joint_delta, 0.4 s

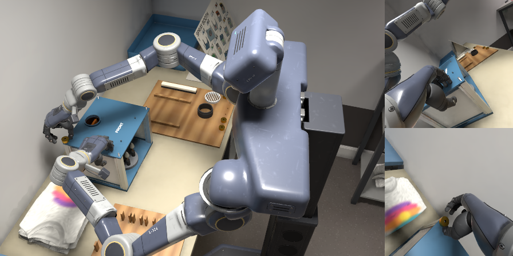R joints 25 88 -98 60 76 -48 27, 684 -125 1013, 0 0 -100, 96 26 0, 36, tips 10 21 124, 24 71 125, 6 71 126, -10 40 66, -21 39 60. L joints 14 58 -62 61 105 -68 -71, 511 -87 1001, -5 -42 -91, 13 90 -42, 34, tips 15 -22 124, 21 -71 125, 4 -71 125, -12 -72 121, -27 -73 109. Torso joints 648. Base. Camera 65 735 2055, 13 -68 -72, -98 -18 0

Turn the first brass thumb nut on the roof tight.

R439488516413516498463499t509501500i500499500m500500500r500500499l500500500 L494500496489496501498499t500500500i500500500m499501500r500500500l500500500 T501 B500500500
